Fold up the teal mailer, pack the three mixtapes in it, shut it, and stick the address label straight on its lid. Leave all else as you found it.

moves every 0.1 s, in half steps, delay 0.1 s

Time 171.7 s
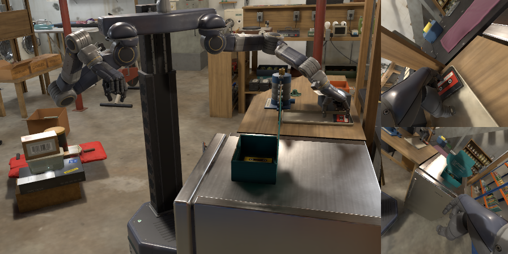C521 R426593579500600501595501468019t515523625i515570625m506544574r490540566l479540559e363597620 L646637632506599513405502532049t515495624i514405624m506457574r490460566l478461560e592570707

L483506508i501511502
L494498504i501511501
L504490500i501511501
L514486497i501508500
L519482495i500499500
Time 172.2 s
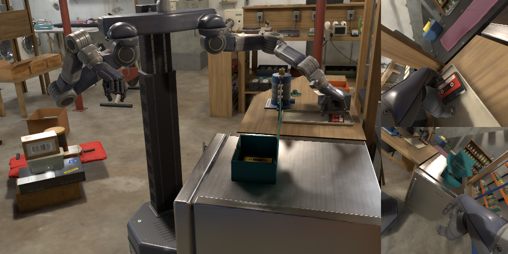C521 R427593579500600501595501468019t515523625i515570625m506544574r490540566l479540559e363597620 L645636632505599513405500532044t515495624i516417626m506457574r490460566l478461560e592570708

L512486497i499495500
Li499494500
hold
Li500498499
hold
hold
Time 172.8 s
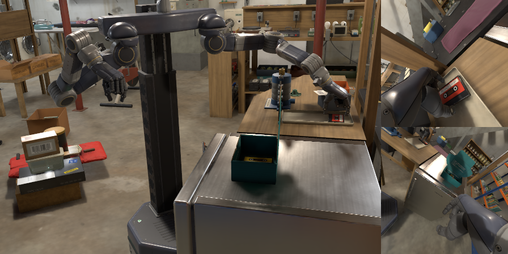C521 R426593579500600501595501468019t515523625i515570625m506544574r490540566l479540559e363597620 L648634632504599513405500531046t515495625i515412626m506457574r490460566l478461560e593569707

hold
L498500504
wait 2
L499498502
hold
L500504500i500501500
L500516500498502499500
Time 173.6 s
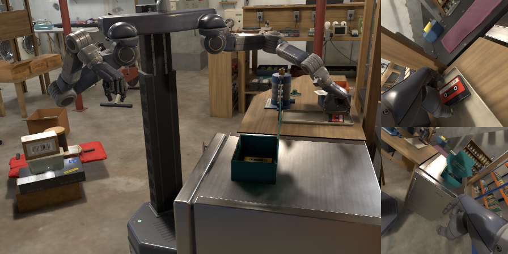C521 R426593579500600501595501468019t515523625i515570625m506544574r490540566l479540559e363597620 L648634632504599513405500531046t515495624i515411625m506457574r490460566l478461560e593569707

L500524500498504499500
L499524502
L499518502e501504494
hold
Lt500499500
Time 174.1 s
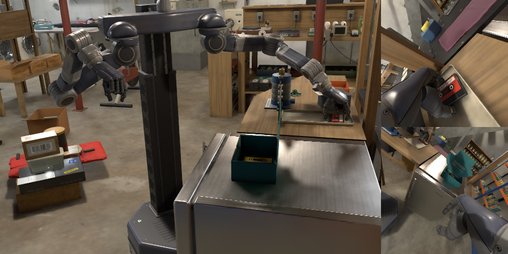C521 R426593579500600501595501468019t515523625i515570625m506544574r490540566l479540559e363597620 L648640632505599513406500533046t515496624i515412625m506457574r490460566l478461560e592572707

hold
hold
Lt501492500i500506500
Lt501489500
Li500506500
Lt501500500i500502500
